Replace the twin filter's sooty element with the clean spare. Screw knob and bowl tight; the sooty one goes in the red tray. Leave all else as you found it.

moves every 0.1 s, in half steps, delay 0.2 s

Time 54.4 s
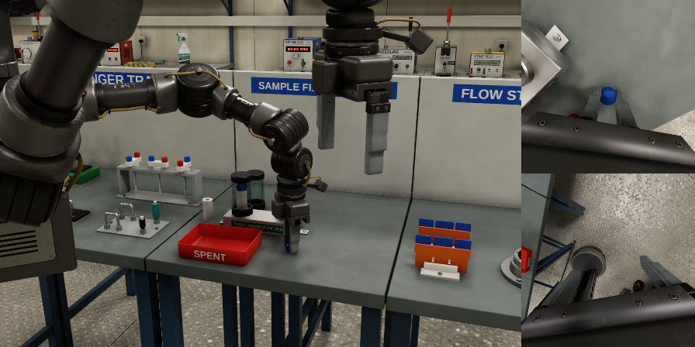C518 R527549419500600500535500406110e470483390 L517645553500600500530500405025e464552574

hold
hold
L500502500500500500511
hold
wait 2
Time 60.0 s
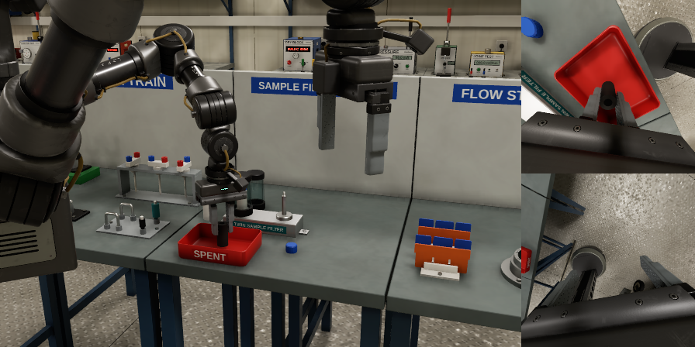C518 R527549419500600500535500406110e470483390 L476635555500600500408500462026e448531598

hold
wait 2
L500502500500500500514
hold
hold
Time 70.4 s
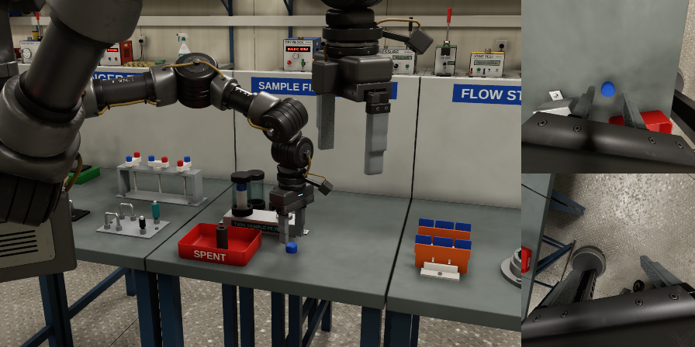C518 R527549418500600500535500406110e470483390 L517638553500600500433500426046e463546573

L500530500
L500524500
L500512500
L500506500
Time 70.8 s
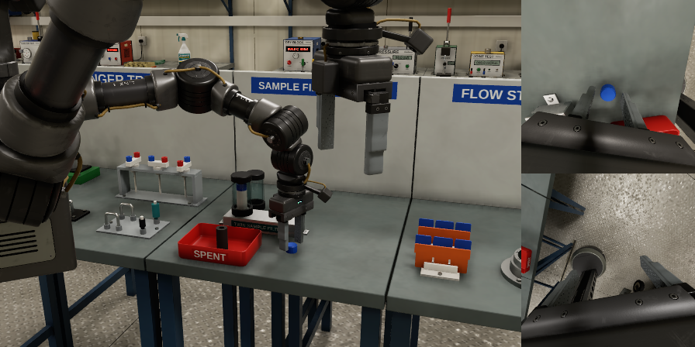C518 R527549419500600500535500406110e470483390 L517643553500600500433500426046e464550573

L500504500500500500469
hold
hold
hold
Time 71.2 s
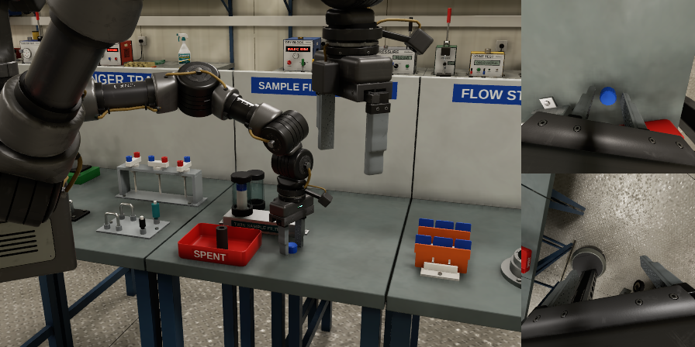C518 R527549418500600500535500406110e470483390 L517645553499600500432500426045e464551573

hold
hold
L498496501500498500500
L498474504500486500500
L499448508499470498500
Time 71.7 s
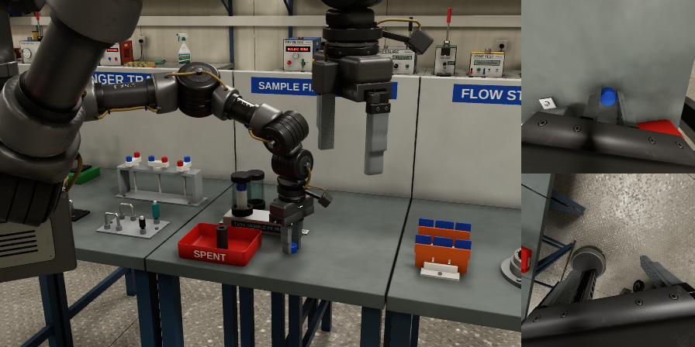C518 R527549418500600500535500406110e470483390 L517645553499600500432500426025e464551573

L499426523499444498500
L495414541500420500500e484450529
L493412558500398503500e476434532
L492414568498384501500e475430531
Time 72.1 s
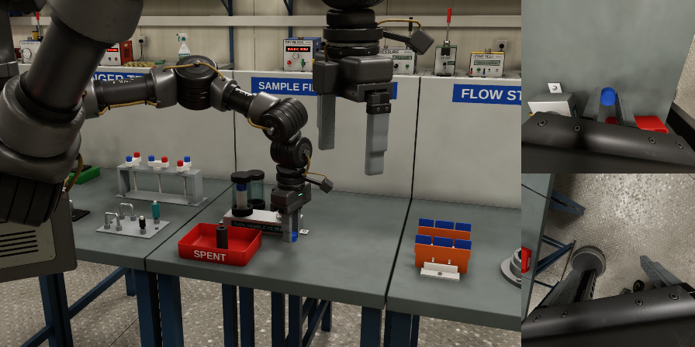C518 R527549418500600500535500406110e471483390 L517636555501600500450500414025e462547576

L492426578500376500500e475448533
L491440579500376500500e476468535
L493462575500386500500e481484531
L494480566500402500500e486498528
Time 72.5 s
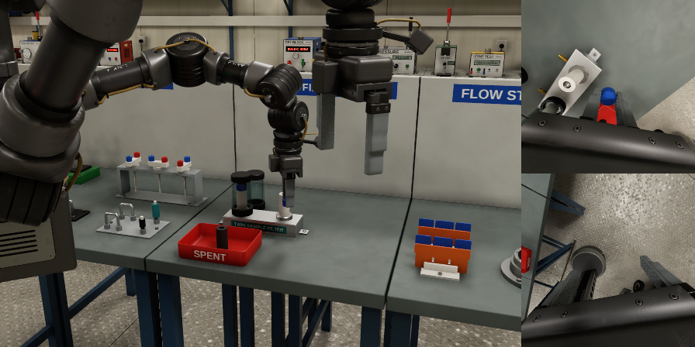C518 R527549418500600500535500406110e471483390 L516619568500600500525500403025e457534583

L495502548500430500500e494518522
L498514531500454500500e499534518
L499512516500478500500e503532510
hold
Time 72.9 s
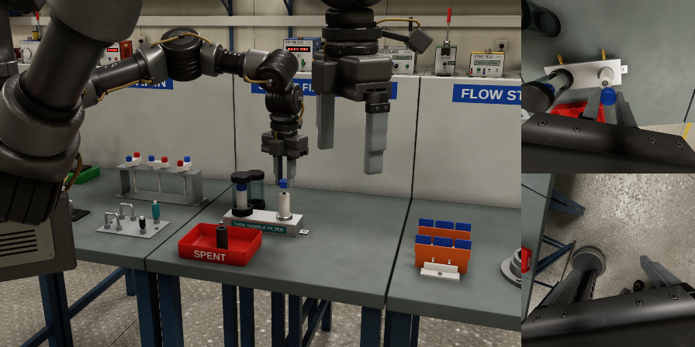C518 R527549419500600500535500406110e471483390 L514614582500600500581499441025e454534589

hold
hold
hold
hold
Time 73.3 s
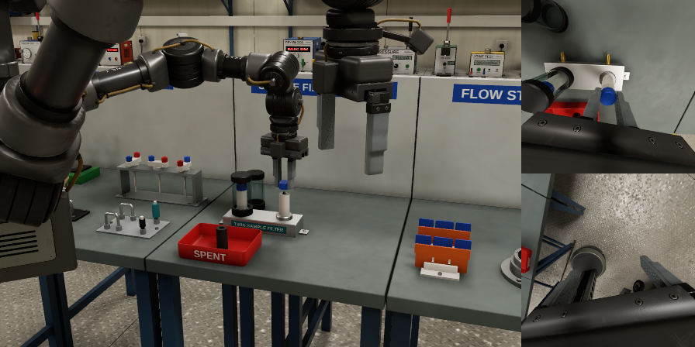C518 R527549419500600500535500406110e470483390 L514616584500600499586500449025e454538591

L498508501500498500500
L498516501
L498518501500498500500
L500512500e504514499
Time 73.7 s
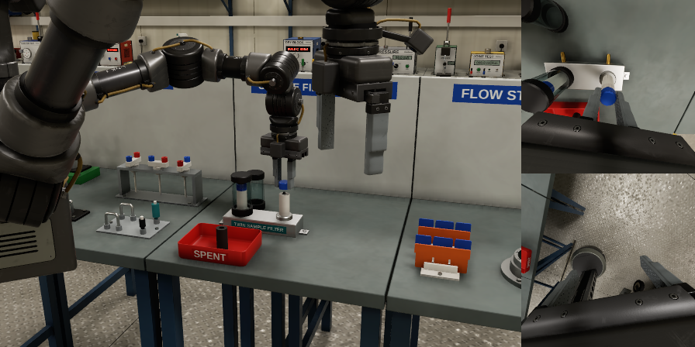C518 R527549418500600500535500406110e470483390 L514616584500600500586500450025e454538591

L500506500e504512499
L500506500500506500500e500508503
L500504500500538500500e498482497
L500504500500576500500e495466494
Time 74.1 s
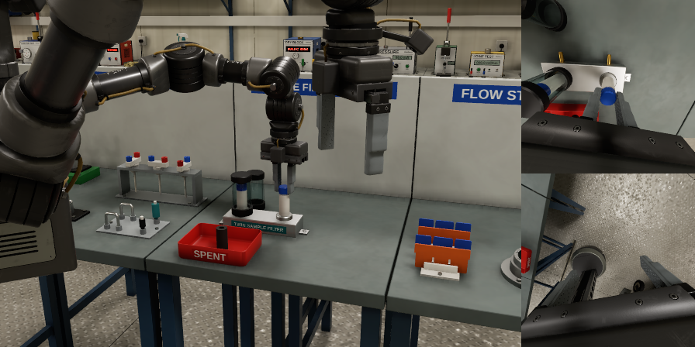C518 R527549418500600500535500406110e470483390 L514619584500600500587500450025e455541591

L500504500500606500500
L500504500500620500500
L500502500500628500500
L498502501500628500500
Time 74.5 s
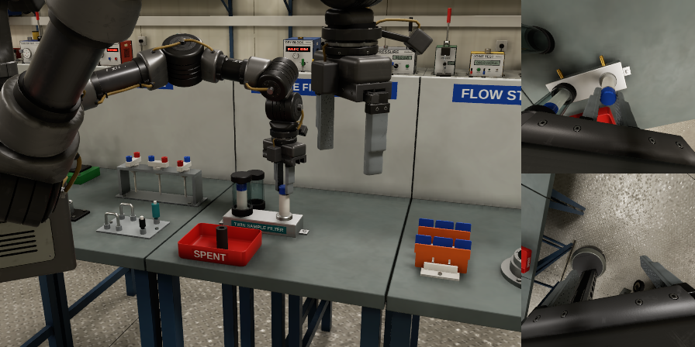C518 R527549418500600500535500406110e471483390 L514619584500600500557500418025e454536590

L498502501500628500500
L498502501500626500500e499488496
L498502501500628500500e499494498
L498502501500626500500e500500500
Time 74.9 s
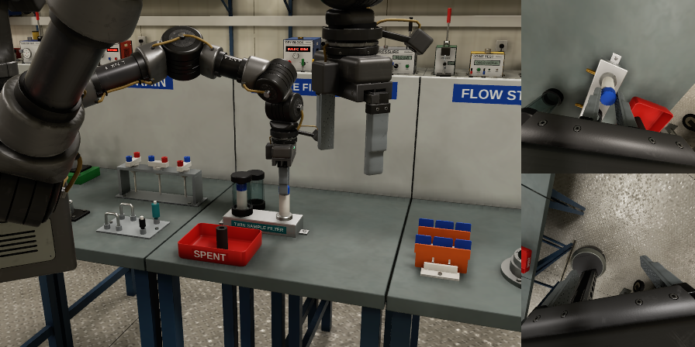C518 R527549418500600500535500406110e470483390 L514619584500600500472500404025e454532588

L498502501500626500500e501506502
L498502501500626500500e500504503
L498502501500626500500e500500500
L498502501500626500500e500498500
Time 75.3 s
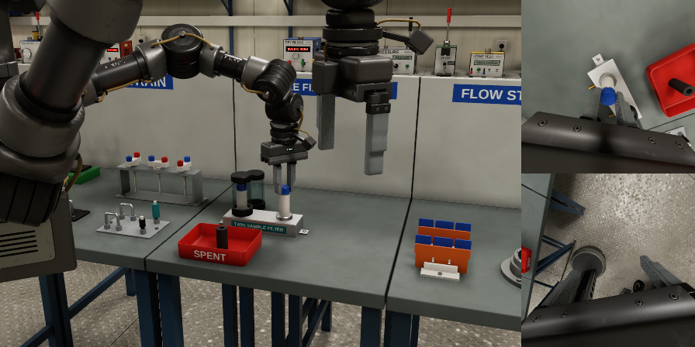C518 R527549418500600500535500406110e470483390 L514619584500600500407500462025e454531588

L498502501500626500500e500498500
L501502502500626500500e498504504
L501500502500626500500e500506503
L501500502500628500500
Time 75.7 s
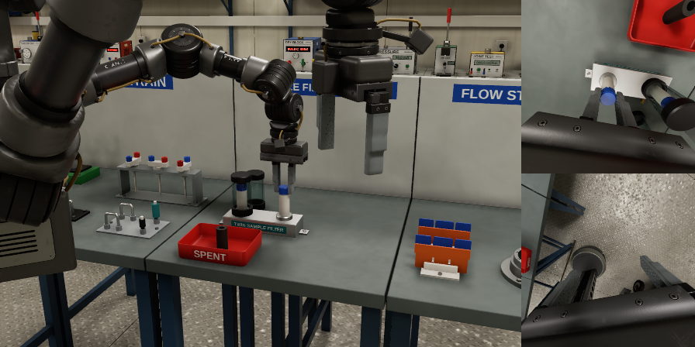C518 R527549418500600500535500406110e471483390 L514619584500600500412500548025e454531588

L501500502500626500500e498498501
L501500502500628500500e500504503
L500500500500628500500e500504503
L500500500500626500500e500498500
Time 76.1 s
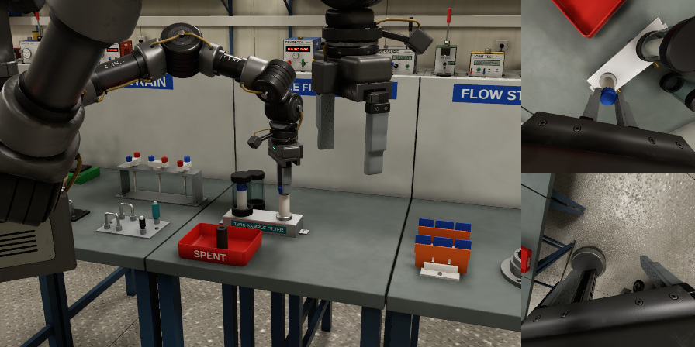C518 R527549418500600500535500406110e471483390 L514619584500600500482500598025e454531588

L500500500500624500500e500498500
L500500500500628500500e500500500
L500500500500626500500e499496498
L500500500500628500500
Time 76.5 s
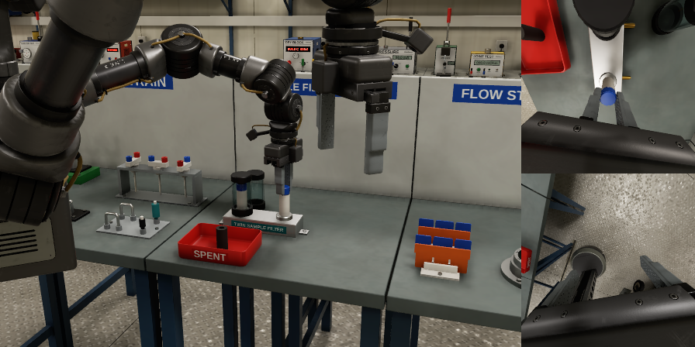C518 R527549419500600500535500406110e471483390 L514619584500600500566500575025e454531589

L500498500500626500500
L500496500500624500500
L500494500500600500500
L500492500500572500500
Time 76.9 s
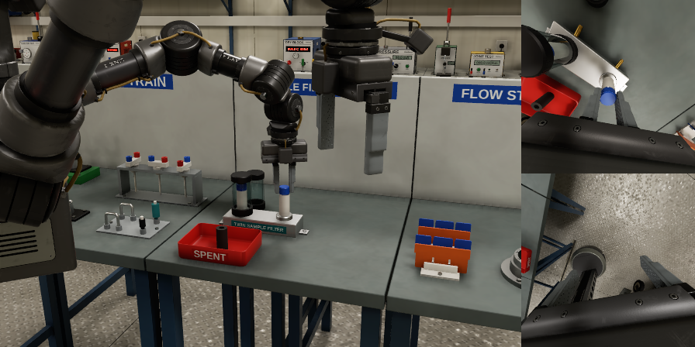C518 R527549419500600500535500406110e470483390 L514619584500600500600500496025e454528587

L500492500500540500500
hold
hold
hold
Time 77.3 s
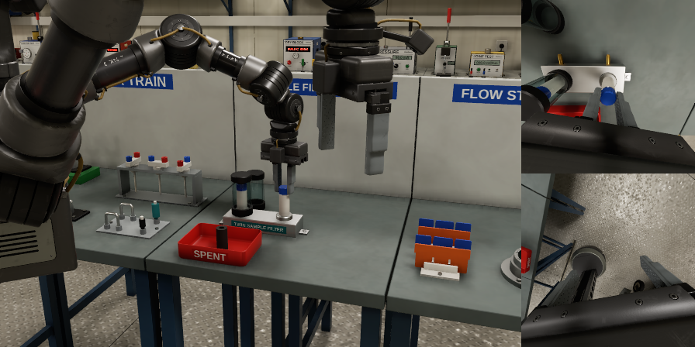C518 R527549419500600500535500406110e470483390 L514619584500600500583500445025e453525585

L500492500500500500511
hold
hold
hold
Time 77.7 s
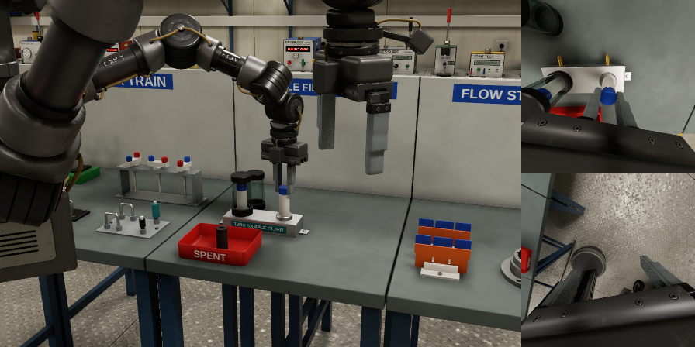C518 R527549419500600500535500406110e470483390 L514619584500600500583500444032e454525585

L497502500500478500500
L500502500500442500500
L500502500500408500500
L500502500500386500500
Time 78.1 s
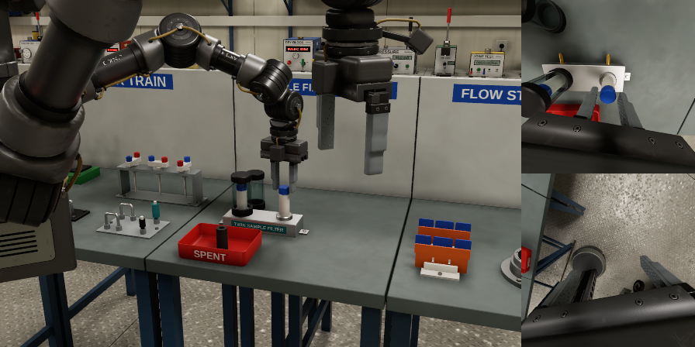C518 R527549418500600500535500406110e470483390 L514618584500600500588500452036e453525585

L498502501500378500500e503540520
L498500501500372500500
L498500501500372500500
L500500500500374500500e504520505
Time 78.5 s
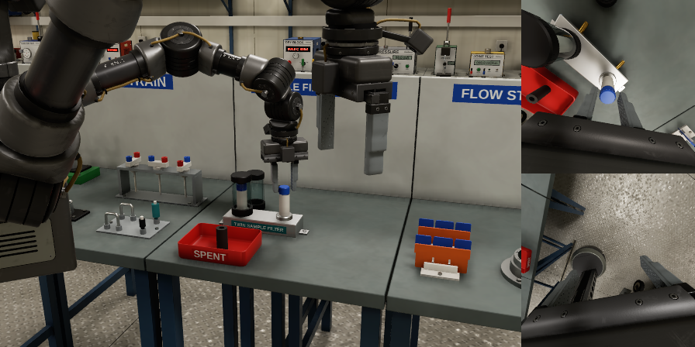C518 R527549418500600500535500406110e471483390 L514619584501600500596499530036e454530588

L499500498500374500500e503508500
L499500498500372500500e502502499
L499500498500372500500e502502499
L500500500500374500500e500498497
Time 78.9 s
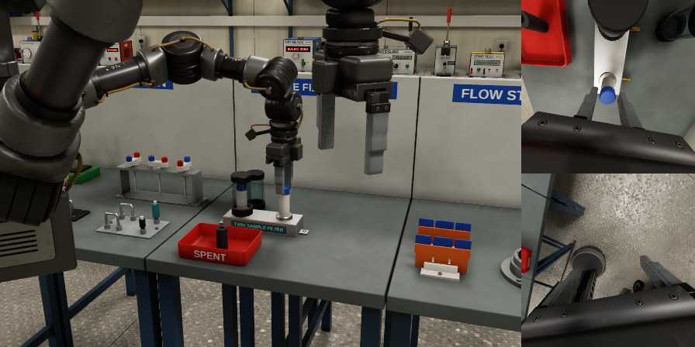C518 R527549419500600500535500406110e471483390 L514619584500600500536500593036e454535590

L500500500500374500500e500496497
L500500500500374500500e500498497
L500500500500374500500e500502500
L500500500500372500500e500500500
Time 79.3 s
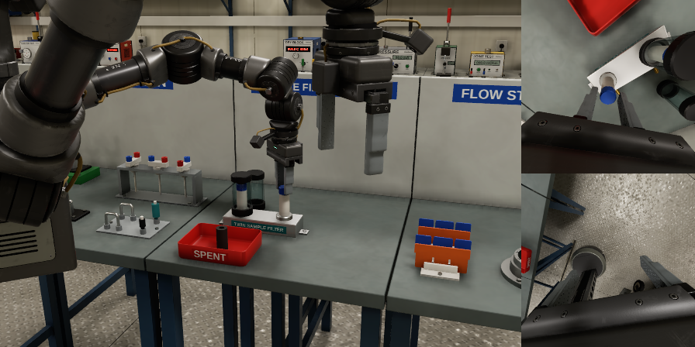C518 R527549419500600500535500406110e471483390 L514619584500600500450500587036e454535590

L498500501500372500500e500498500
L498500501500374500500e502500499
L500500500500374500500e500502500
L500500500500374500500e500502500
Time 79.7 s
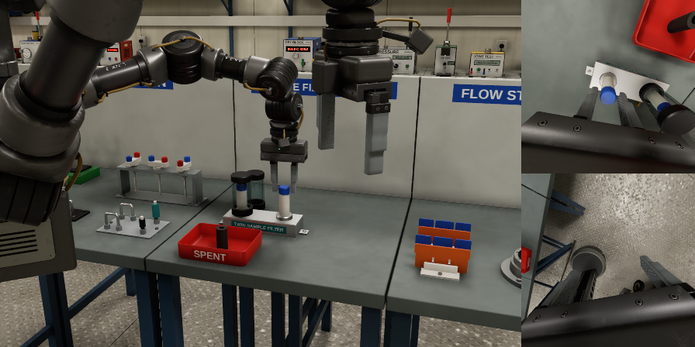C518 R527549418500600500535500406110e471483390 L514619584500600500401500516036e454535589

L500502500500372500500e500500500
L500500500500374500500e500500500
L500500500500372500500e500500500
L498500501500372500500e502500499
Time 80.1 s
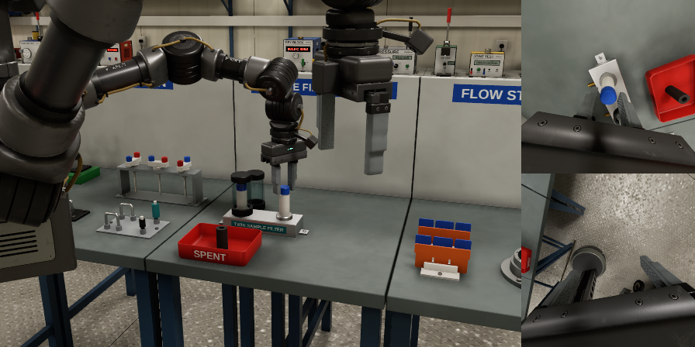C518 R527549418500600500535500406110e470483390 L514619584500600500419500442036e454535590

L500500500500374500500e498500501
L500500500500374500500e498500501
L499500498500374500500e500506503
L500500500500372500500
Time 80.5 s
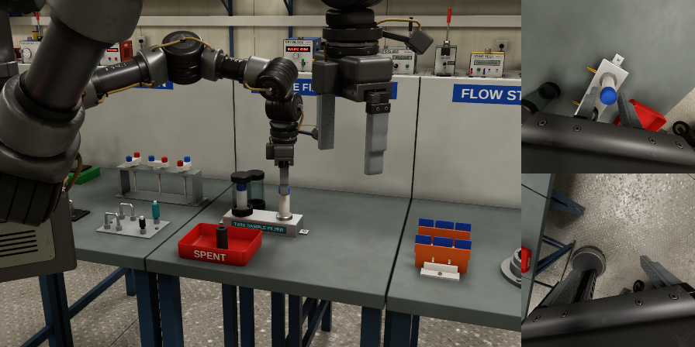C518 R527549418500600500535500406110e471483390 L514619584500600500505500400036e454535589

L500500500500386500500
L500502500500412500500
L500500500499444498500e502520506
hold
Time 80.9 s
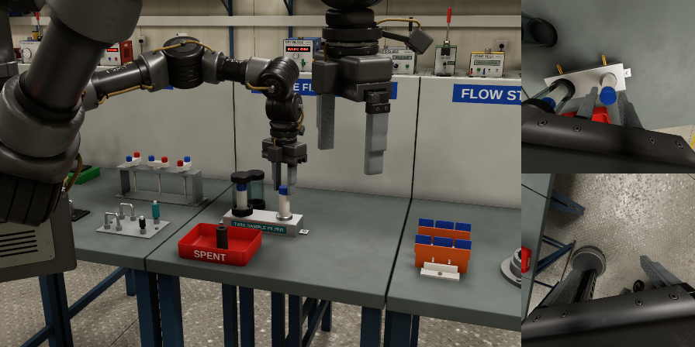C518 R527549418500600500535500406110e470483390 L514619584500600500577500436036e455538590

L498500501500494500500
L498500501
hold
L500500500500500500478
hold
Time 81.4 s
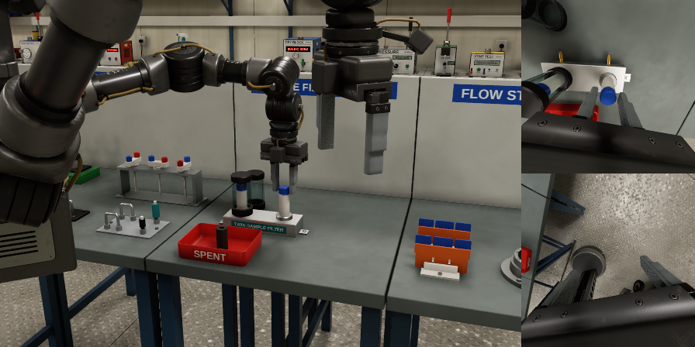C518 R527549419500600500535500406110e470483390 L514619584500600500587500451036e455540591

hold
hold
hold
hold
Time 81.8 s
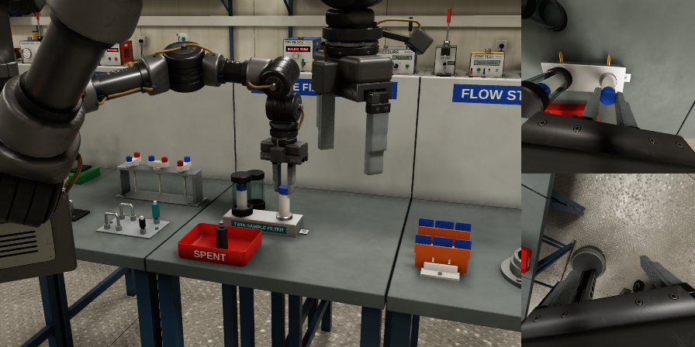C518 R527549419500600500535500406110e470483390 L514619584500600500587500451026e455540591

L499500498500506500500
L499500498500538500500e498480497
L499500498500576500500e497464492
L499500498500606500500
L499500498500620500500
L499500498500626500500
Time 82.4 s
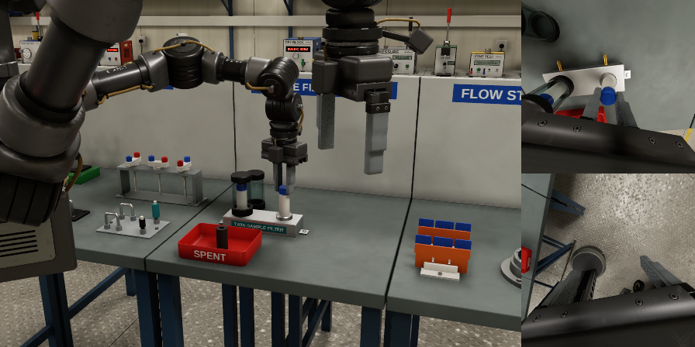C518 R527549419500600500535500406110e471483390 L514619584500600500577500436026e454537590

L499500498500626500500
L497500500500624500500
L498500501500626500500e501490494
L498500501500628500500e502496496
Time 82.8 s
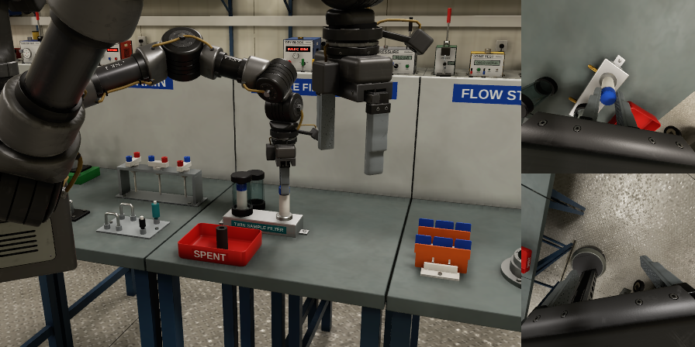C518 R527549419500600500535500406110e471483390 L514619584500600500493500400026e454532589

L498500501500626500500e502502499
L498500501500626500500e502502499
L498500501500628500500e501506502
L498500501500626500500
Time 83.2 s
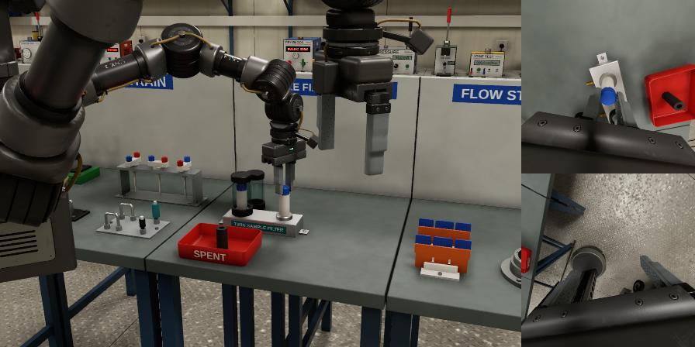C518 R527549418500600500535500406110e471483390 L514619584500600500418500442026e454531588

L498500501500626500500e500496497
L498500501500624500500e500500500
L500500500502628499500e501504502
L500500500500626500500e501506502
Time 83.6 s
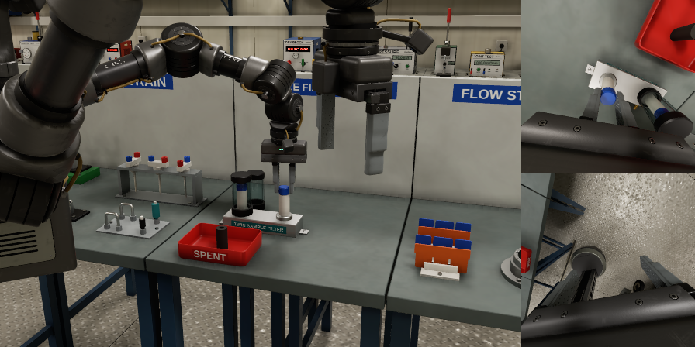C518 R527549418500600500535500406110e470483390 L514619584500600500404500527026e454530588

L501500502500626500500
L501500502500628500500e498500501
L500500500500628500500e498504504
L500500500500626500500e498502504
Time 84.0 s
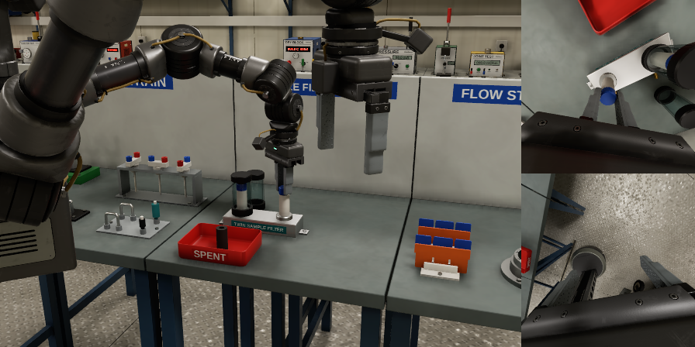C518 R527549419500600500535500406110e471483390 L514619584500600500461500592026e454531588

L500500500500628500500e500500500
L500500500500628500500e498500501
L500500500500626500500e498500501
L500500500500626500500e498498501
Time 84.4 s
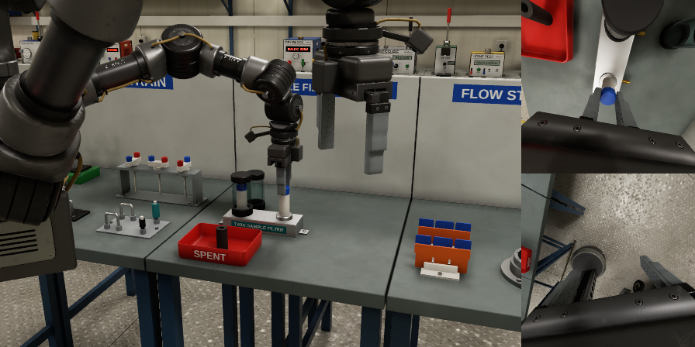C518 R527549419500600500535500406110e471483390 L514619584500600500548500588026e454531588

L500500500500626500500
L500500500500626500500
L499500498500622500500
L499500498500602500500
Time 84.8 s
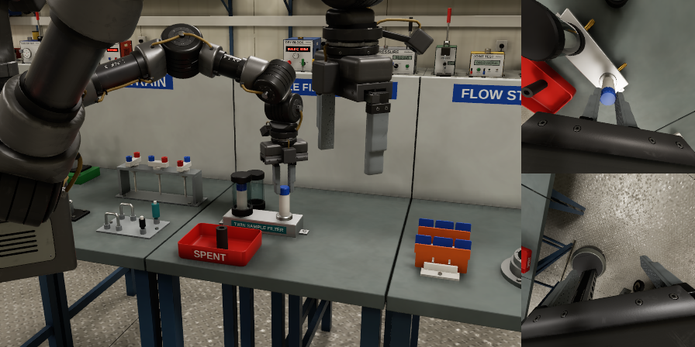C518 R527549419500600500535500406110e471483390 L514619584500600500598500518026e454530588

L499500498500572500500
L499500498500538500500
L499500498500514500500
hold
